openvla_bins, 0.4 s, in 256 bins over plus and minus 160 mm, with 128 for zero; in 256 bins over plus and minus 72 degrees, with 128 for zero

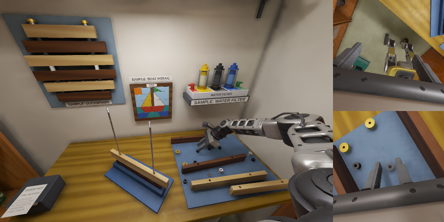R 198 218 702, -59 65 47, 16 -48 86, 31. L -340 99 98, 0 88 48, 85 -26 47, 110. Base. Head -32 29. Camera 579, 0 -88 -48

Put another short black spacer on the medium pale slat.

128 134 131 128 128 128 71 128 128 128 128 128 128 255 128 128 128 128 128
